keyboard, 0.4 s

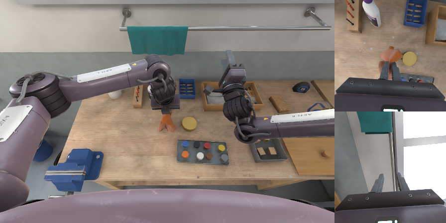R 219 354 474, 0 -17 99, 0 -99 -17, 36. L -1 566 387, 7 96 28, 100 -7 0, 8. Base. Head 0 56. Camera 738, 0 83 55, 100 0 0

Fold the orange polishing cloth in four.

L> d19 r19 w26 i7 x2
